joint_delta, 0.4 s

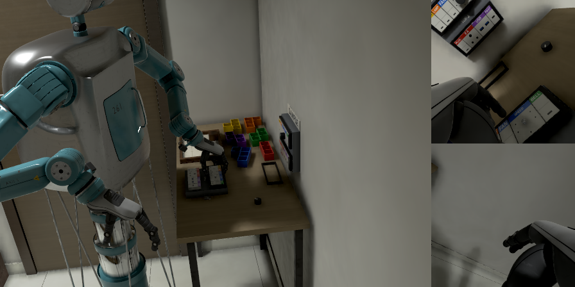R joints -47 46 40 144 48 -66 20, 276 -391 236, 0 0 -100, 100 0 0, 96, tips 15 -12 123, 21 106 124, 4 106 125. L joints 21 55 -75 121 -7 -75 98, 314 253 52, 0 1 -100, -95 -30 0, 31, tips 15 -15 125, 15 -78 126, 7 -43 74. Torso joints 417. Base. Camera 683 -1116 841, -23 87 -43, 97 21 -8

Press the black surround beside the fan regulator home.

L499499500498499501500497t500498500i500502500m500500500
